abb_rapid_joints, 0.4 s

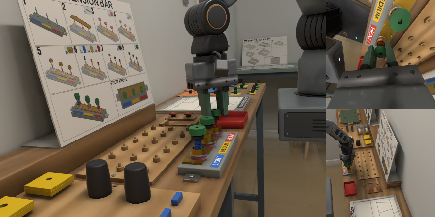R joints -48 21 122 2 39 103, 309 280 68, -4 0 -100, 84 55 -3, 26. Torso joints 483. Camera 182 906 202, 36 -91 -19, -93 -35 -8
MoveAbsJ [-47.6,20.6,121.6,2.3,39.3,102.8], vmax, fine, tool0;
g_MoveTo 26.2;
Set_torso [483.2];

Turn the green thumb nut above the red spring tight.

MoveAbsJ [-47.3,20.1,122.5,3.6,38.0,148.9], vmax, fine, tool0;
g_MoveTo 20.3;
